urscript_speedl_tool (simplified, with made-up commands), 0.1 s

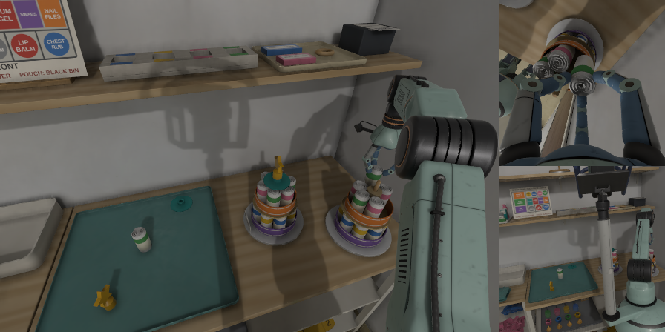R 415 481 589, -2 99 -10, 96 5 29, 38, tips 0 -26 147, 24 13 147, -24 14 147. Base. Camera 730, 0 63 78, 100 0 0

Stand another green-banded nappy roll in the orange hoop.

speedl(in_tool([-0.014, -0.016, 0.002, -0.03, 0.08, 0.00]), a=5)
rq_move(213)
set_thumb([0.000, 0.000, 0.000])
set_index([0.000, 0.000, 0.000])
set_middle([0.000, 0.000, 0.000])
set_base([0.000, 0.000, 0.00])
